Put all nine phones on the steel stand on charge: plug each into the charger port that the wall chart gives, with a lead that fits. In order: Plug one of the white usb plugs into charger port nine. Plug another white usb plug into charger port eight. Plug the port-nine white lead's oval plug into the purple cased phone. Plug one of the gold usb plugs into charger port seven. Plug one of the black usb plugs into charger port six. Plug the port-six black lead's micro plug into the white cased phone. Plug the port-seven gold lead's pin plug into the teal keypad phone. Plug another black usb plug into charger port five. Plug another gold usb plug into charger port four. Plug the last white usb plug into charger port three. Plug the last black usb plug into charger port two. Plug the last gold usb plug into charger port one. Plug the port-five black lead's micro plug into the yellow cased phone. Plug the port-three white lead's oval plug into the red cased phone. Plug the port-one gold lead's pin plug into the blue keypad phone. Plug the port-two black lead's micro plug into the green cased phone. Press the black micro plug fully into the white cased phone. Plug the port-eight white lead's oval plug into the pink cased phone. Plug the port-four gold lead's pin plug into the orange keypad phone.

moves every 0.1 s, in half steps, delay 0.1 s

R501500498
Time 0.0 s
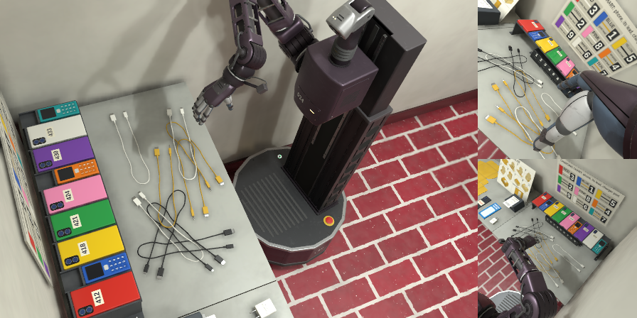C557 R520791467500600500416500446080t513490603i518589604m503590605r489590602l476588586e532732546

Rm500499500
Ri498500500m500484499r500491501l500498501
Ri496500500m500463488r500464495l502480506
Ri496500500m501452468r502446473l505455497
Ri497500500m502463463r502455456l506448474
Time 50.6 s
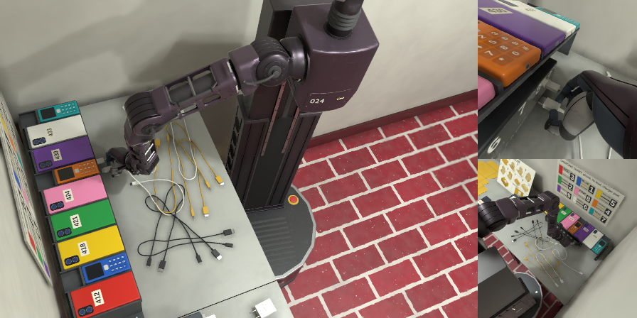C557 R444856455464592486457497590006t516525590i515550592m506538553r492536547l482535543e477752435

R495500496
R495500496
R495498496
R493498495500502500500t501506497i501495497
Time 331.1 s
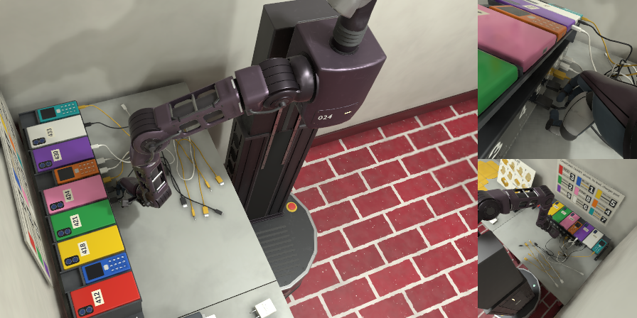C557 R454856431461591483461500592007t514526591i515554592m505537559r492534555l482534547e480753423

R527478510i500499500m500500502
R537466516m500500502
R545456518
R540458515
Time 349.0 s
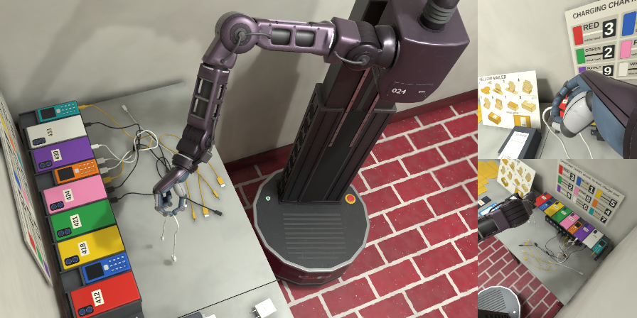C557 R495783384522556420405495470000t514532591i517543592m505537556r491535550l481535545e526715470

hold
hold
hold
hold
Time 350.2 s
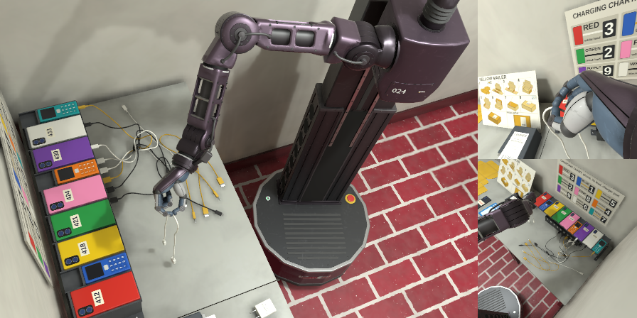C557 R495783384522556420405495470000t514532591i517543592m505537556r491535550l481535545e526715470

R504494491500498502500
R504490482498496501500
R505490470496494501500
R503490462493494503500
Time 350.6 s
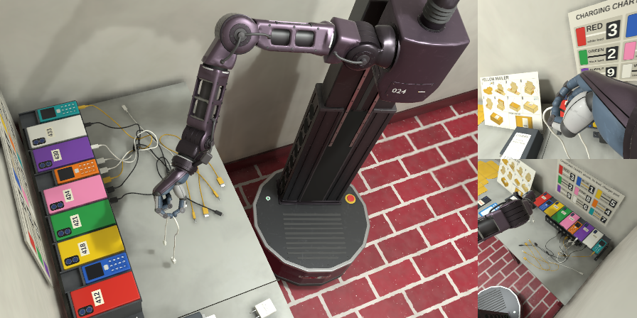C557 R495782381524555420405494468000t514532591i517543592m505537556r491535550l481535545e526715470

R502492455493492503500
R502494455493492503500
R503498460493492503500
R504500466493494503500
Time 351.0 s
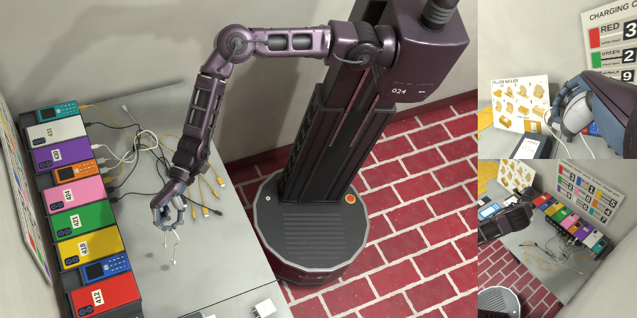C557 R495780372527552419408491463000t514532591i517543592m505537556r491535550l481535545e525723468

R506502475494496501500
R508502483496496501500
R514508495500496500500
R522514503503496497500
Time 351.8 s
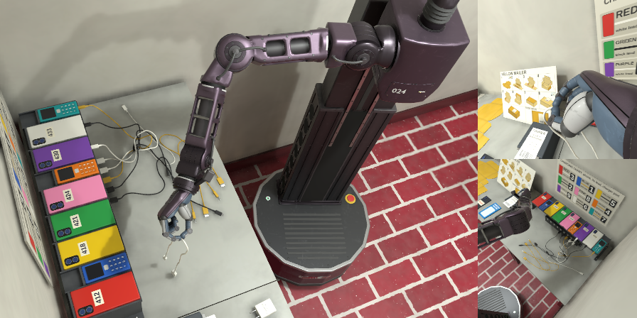C557 R502787371535552422410494456000t514532591i517543592m505537556r491535550l481535545e526730467

R563546529507494496500
R563548529507496496500
R563550531507496496500
R561550531507496496500
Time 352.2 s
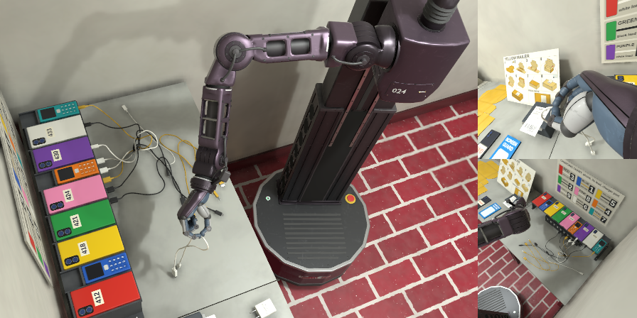C557 R515797377539555426412499453000t514532591i517543592m505537556r491535550l481535545e526728468

R561552531507494496500
R559552528505496495500
R559554528505496497500
R557554528505496497500
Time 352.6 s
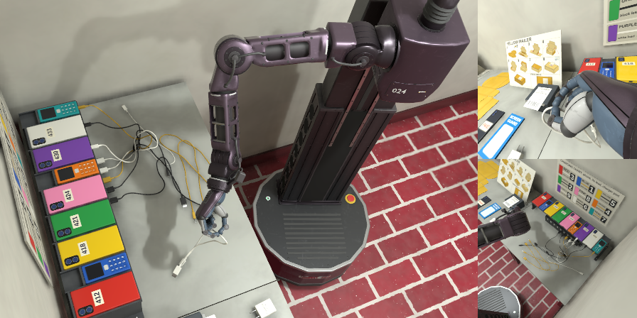C557 R527808383543557430413504451000t514532591i517543592m505537556r491535550l481535545e526732469

R557556530507496497500
R555558529507496497500
R553558527505496497500
R553558527505496495500
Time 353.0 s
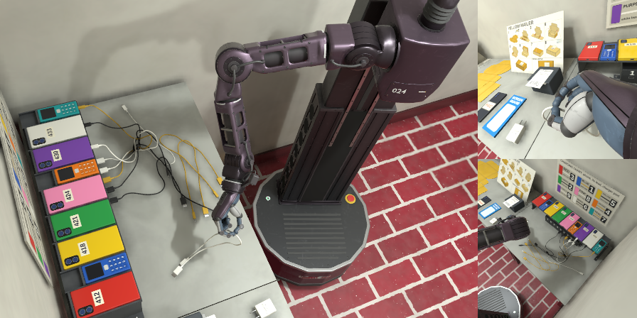C557 R538820389546559433415508449000t514532591i517543592m505537556r491535550l481535545e527739469

R553560527505496495500
R551562526505496497500
R547562526505496497500
R545566525507496497500
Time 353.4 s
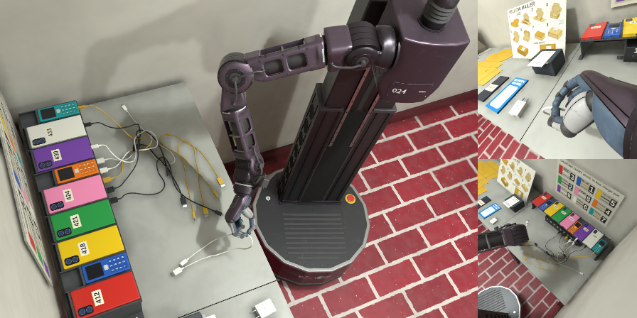C557 R548832395549559436416512447000t514532591i517543592m505537556r491535550l481535545e530750470

R544568523507496497500
R541568520507498497500
R533562516507498497500
R526554512505498497500t501506497i500495497m500500499
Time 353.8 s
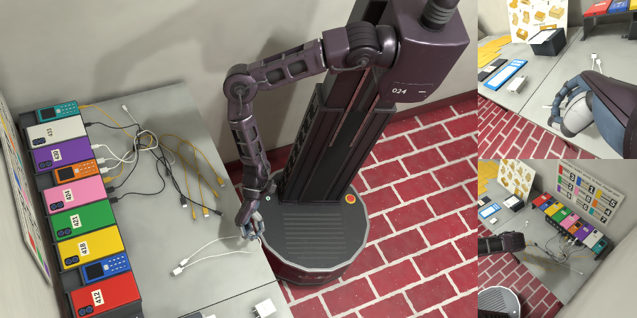C557 R557846400552561440418516445000t514532591i517543592m505537556r491535550l481535545e534761471

R517544508505498497500t501505497i500496497r500501499l501500499
R511532505t501504498i500496498
R506516501502498500500l501500500
Rt501504498m500500501r500500501
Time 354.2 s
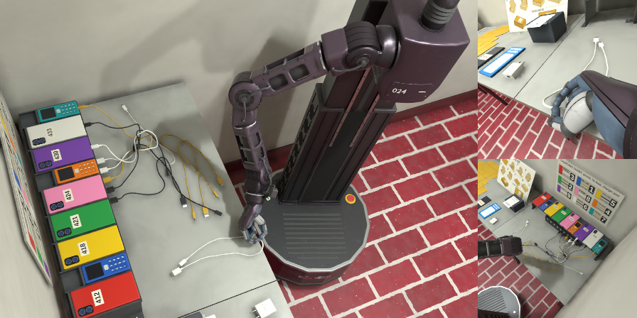C557 R560855401554562443419519445000t514531591i516543592m505537555r491536549l482535544e539769471

R502500500
Rr500499501
hold
Rt501503498i500498498m500500501l500500501
Rt500497499i499506499m500499503r500500502l501499502
Rt500491500i498514500m500500505l501499503
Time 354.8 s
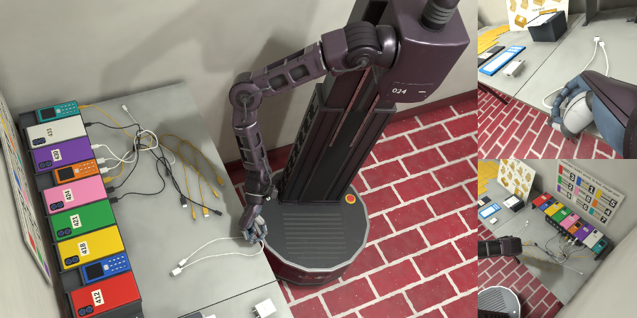C557 R560855402554562443419519444000t514531591i516543592m505537556r492535550l482534545e539769471

Rt500488500i498516500m500499504r500498503l500499502
Rm500499503r500498503
Rt500495500m500500502r500499503l500500501
Rl500500501
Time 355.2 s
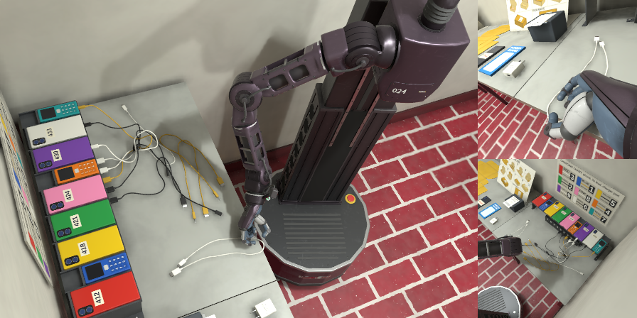C557 R560855402554562443419519444014t514520590i514558591m506536561r492533554l482533548e539769471

Rl500500501
Rl500500501
Rl500500501
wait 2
R500490498501500502500
R500474500503500507500
R498456501505498514500
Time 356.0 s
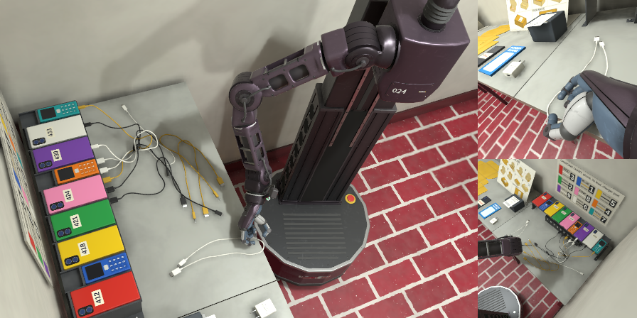C557 R560855402554562443419519444016t514519591i514559591m506537562r492533555l482533549e539768471

R494444507506498518500
R490438514507498522500
R488442518509498523500e471434483
R485452521508498518500e477436476
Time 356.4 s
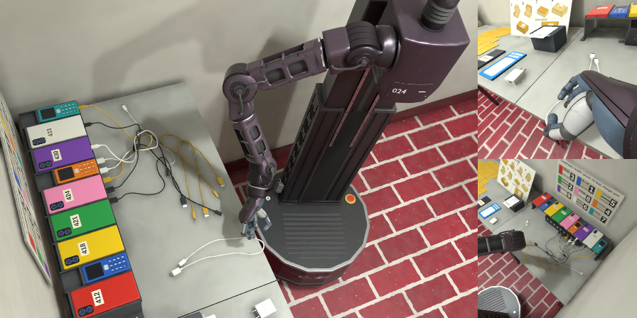C557 R558844403546571446418511444016t514519591i514559591m505537562r492533555l482533549e533758470

R481464520
R486478515501500502500
hold
hold
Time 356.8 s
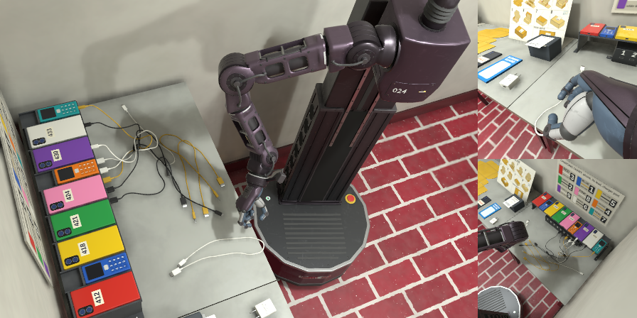C557 R554837407540576449417507444016t514519591i514559591m506537562r492533555l482533549e529748468

hold
R491502522501500502500
R474504547505500505500
R460506573506498508500
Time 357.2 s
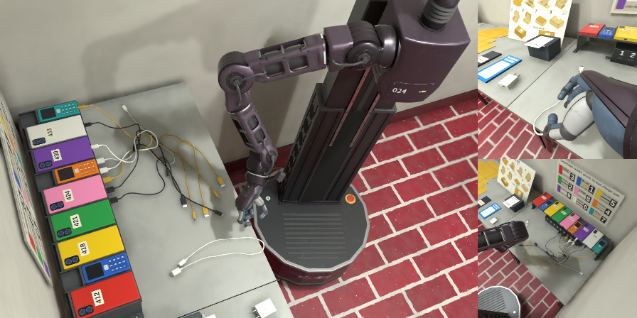C557 R553837409540577450417506444016t514519591i514559591m505537562r492533555l482533549e529747468

R453508586508498510500
R451510593510498511500
R450510591508500510500
R447512592508500510500
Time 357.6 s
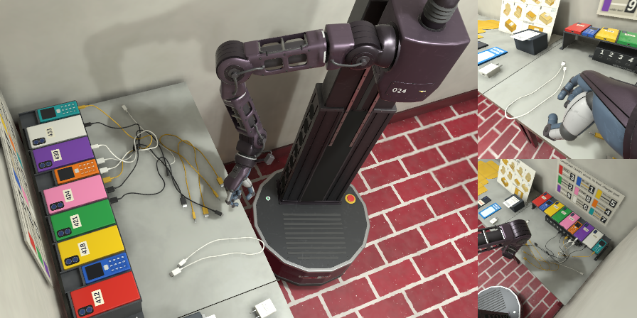C557 R543839426535582455418504444016t514519591i514559591m505537562r492533555l482533549e527742472

R449514593510500511500
R449514593510498511500
R452514591510498511500
R456512580508500510500
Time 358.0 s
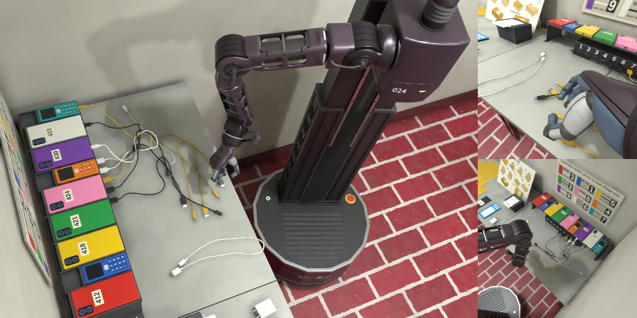C557 R532841445530587460418502443016t514519591i514559591m505537562r492533555l482533549e527740475

R464512567506500508500
R474510551505500505500
R481506537505500505500
R489502520
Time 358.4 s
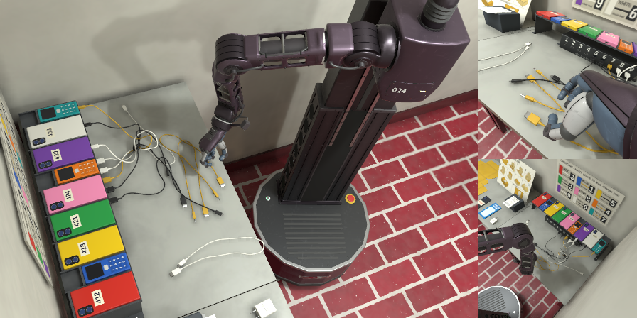C557 R524844460525590464418500443016t514519591i514559591m505537562r492533555l482533549e527742477

hold
hold
hold
hold
R512508484500504502500t500501500
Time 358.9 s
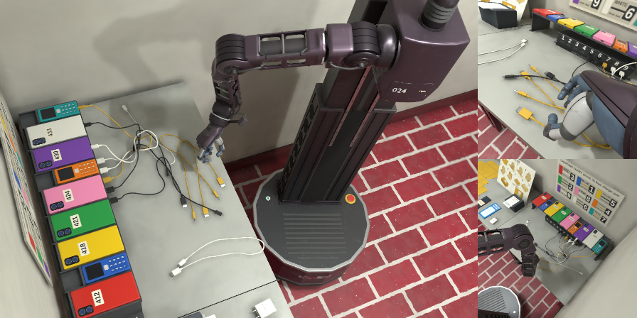C557 R522845463524591465418500443016t514519591i514559591m506537562r492533555l482533549e527742478

R523518471500508502500t500503499i500497499m500500499
R531534462497512503500t500501500i500499500m499500500
R530548462497514505500t500502499i500497499
R523554471497514503500t500500501i500500501m500500501
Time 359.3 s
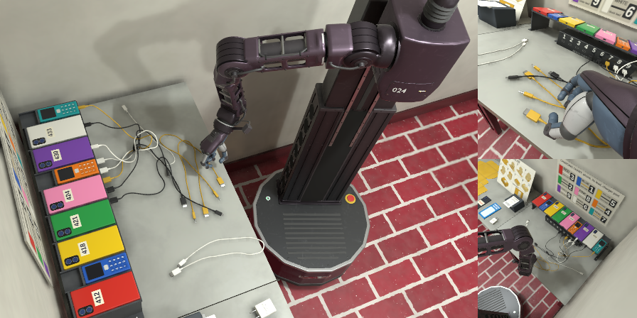C557 R526848458521591463415498447013t514521590i514558591m505537562r492533555l482533549e528746478

R514548485499510504500t500502500i500498500m501500500
R508538494t501504499i501495499m501500498r500500498l501500499
R505530497t501500500i500499500m500500501r500500501l501500501
R502520499t500499500i500501500m500500501r500500501
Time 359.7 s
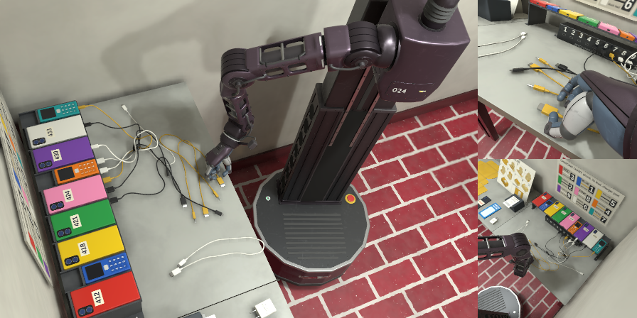C557 R529858454516590460412495453010t514523590i514556591m506536562r492533555l482533549e532756479

R500512498
R502506499
hold
hold
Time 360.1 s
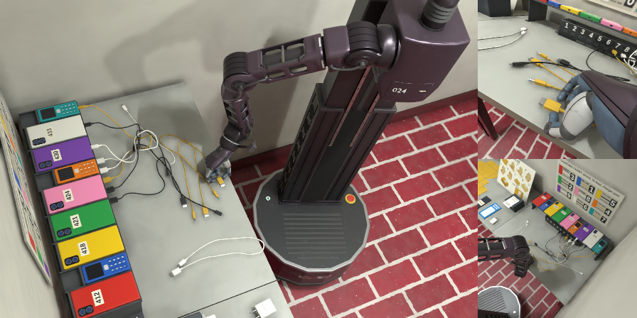C557 R529862454516590461412495453011t515522590i514557591m506536563r492533556l482533550e533759479

Rt500504501i500496501
hold
Ri501495500
Rt500503500i501494500
Ri501494500
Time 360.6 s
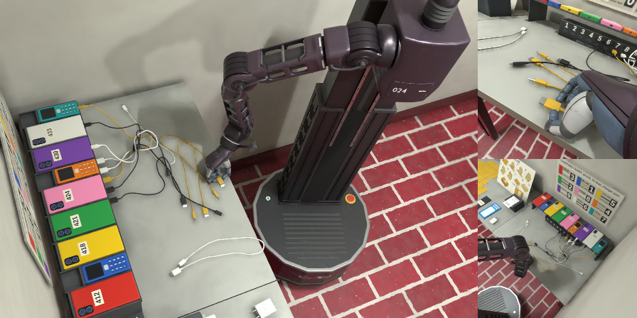C557 R529862454516591461412495453007t515525591i515553592m506536563r492534556l482533550e533759479

Rt499499499i500498499r500500499
Rt500504497i501495496m500500498r500500498l500500498
Rt500508496i501492494m500500497r500500497
R500496498500500500500t500506498i501495497
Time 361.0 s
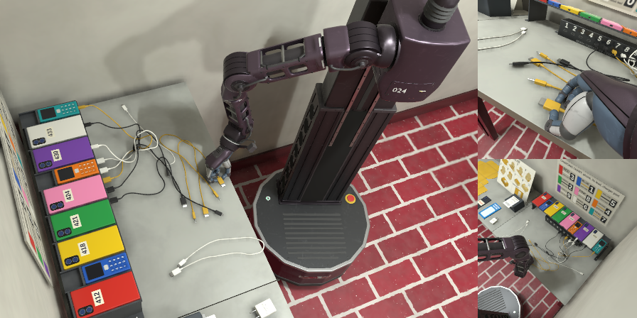C557 R529862454516591461412495453006t515525590i515550592m506536562r492534555l482533550e533759479

R500488498t500503499i500498499m500500497r500500497l500500498
R500478498500500498500m500500497
R502468499503498497500r500500498l501500498
R502456499t500504499i501495498m500500497r500500498l501500498
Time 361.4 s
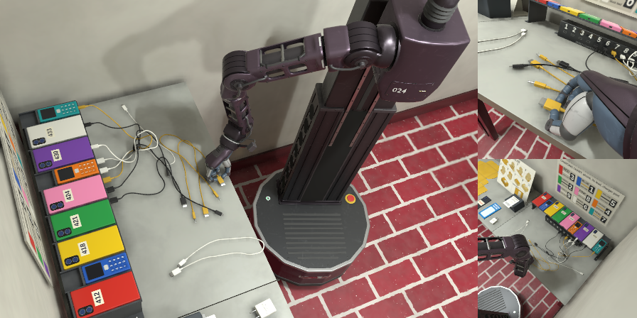C557 R529860454517590461412496453005t515526590i515551591m506537558r492533552l482533547e532757479

R502446500501498496500
R502442500501498496500m500500497r500500498l500500498
R502444499503498497500t501506498i501494498r500501498
R502456499t501507497i501493497
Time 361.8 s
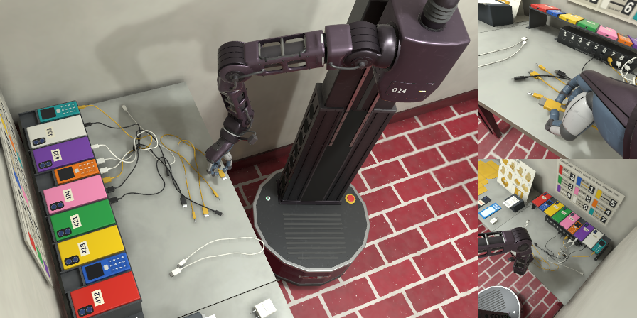C557 R529849454519591462412499452005t515526590i515550591m506537555r492533550l483533545e528747477

Rt501508497i501492496m500501499l500501499
R502494499t501507497i501493496m500501499r500501499l500501499
Rt501504499i501496498
Rl500501499
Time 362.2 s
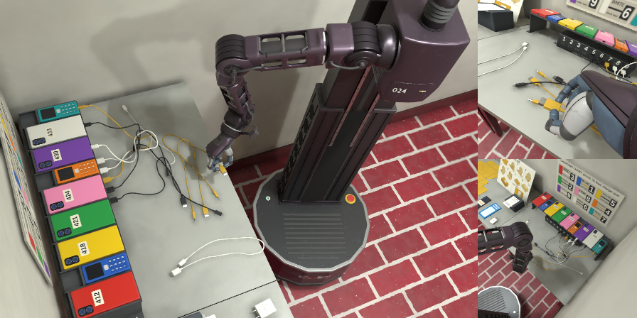C557 R529844454520591463412500452005t515526590i515550592m506537553r492534548l482534544e527741476

R502500499500500498500r499501499
R504500501501508496500
R505498503504516493500
R509496504506526491500
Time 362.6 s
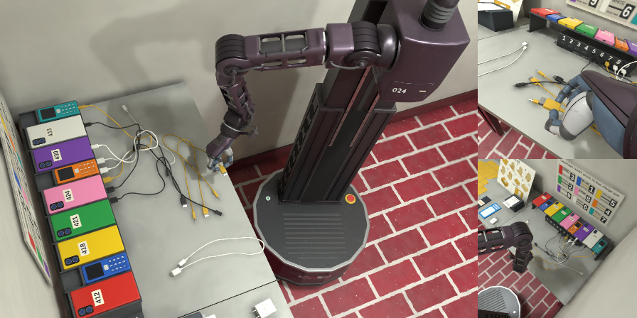C557 R529844454521591463412501453005t515526590i515550592m506538553r491535547l482535543e527741476

R509496506507530489500
R510496509509534490500
R508496508509534490500
R508494508509534490500
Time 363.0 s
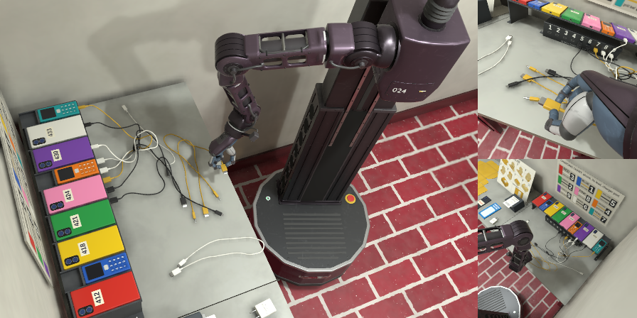C557 R530843456520591463404510473005t515526590i515550592m506538553r491535547l482535543e526739475

R508496510508536492500
R509496512510536494500
R507496512509536498500
R505496512508536500500
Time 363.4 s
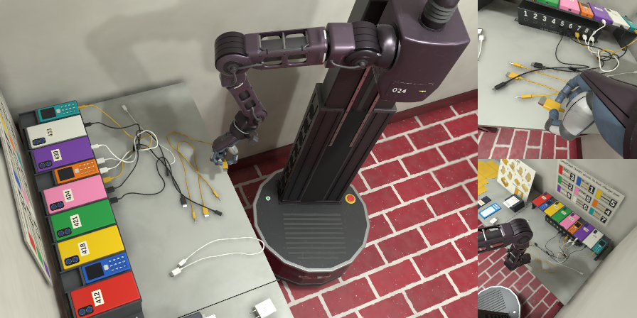C557 R531843458516592464401517498005t515526590i515550592m506538553r491535547l482535543e526738474

R507496512508536502500
R507496514508536502500
R505496514508536502500
R505496514507536504500
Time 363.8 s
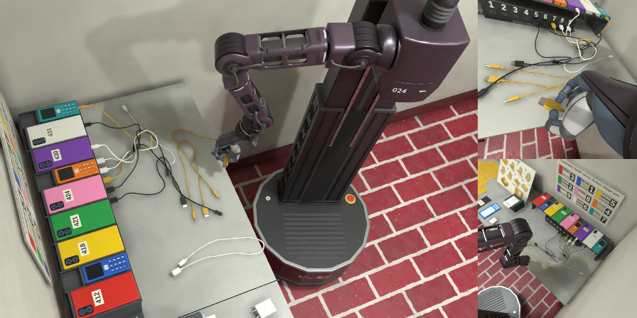C557 R532842461507594466404515525005t515526590i515550592m506538553r491535547l482535543e526738474

R505496515507536504500
R504496517505536503500
R502496517505538503500
R500498516507538504500
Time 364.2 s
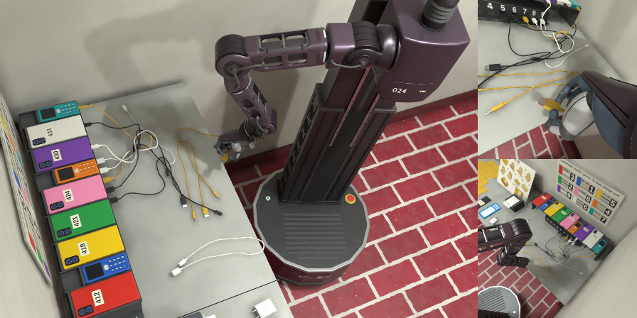C557 R532841465496595470414512549005t515526590i515550592m506538553r491535547l482535543e526739473

R500498516508536502500
R500496518508536502500
R500496518507536504500
R498496518507536504500
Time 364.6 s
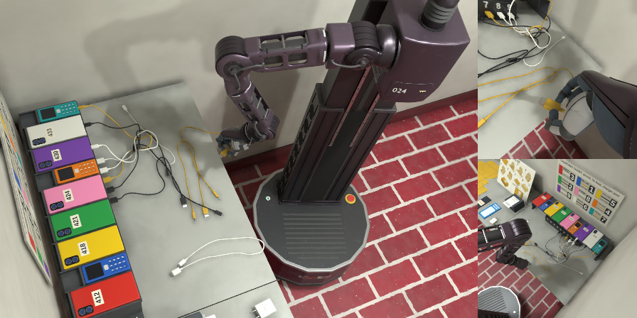C557 R532841469488597477430508571005t515526590i515550592m506538553r491535547l482535543e527739473

R497496520505536503500
R498496518505532503500
R498498516506528501500
R499498512504520501500
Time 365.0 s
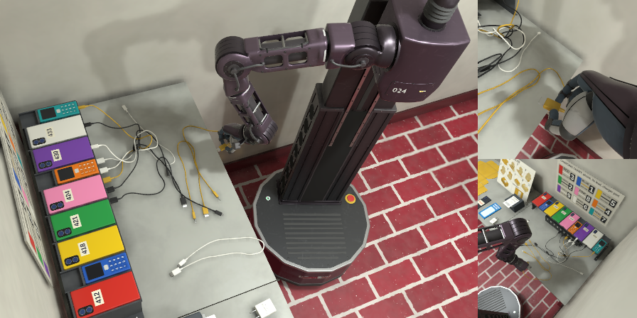C557 R531840473480597485449503586005t515526590i515550592m506538553r491535547l482535543e527739472

R498498508504514501500
R501498504502508500500
hold
hold
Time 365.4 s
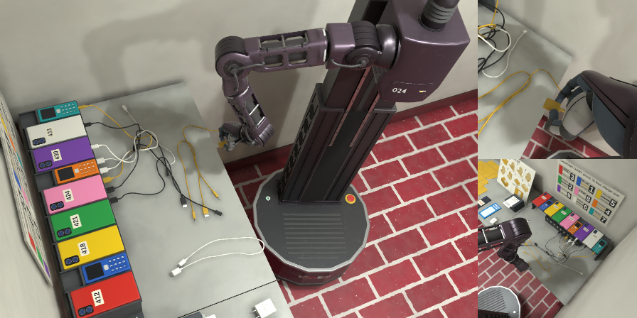C557 R530840475479597490459501591005t515526590i515550592m506538553r491535547l482535543e527739472

hold
B501498501
B505491504
B510482508
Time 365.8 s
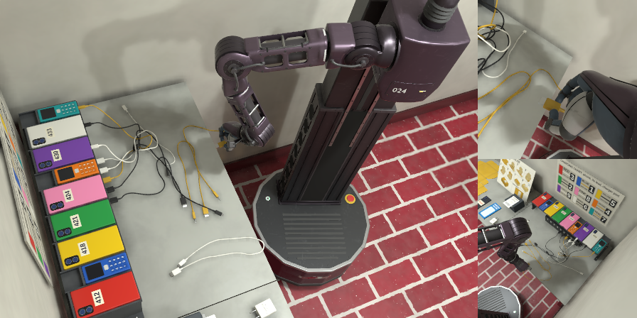C557 R530840475479597490459501591005t515526590i515550592m506538553r491535547l482535543e526739472

B514472512
B519464516
B523457520
B525452522
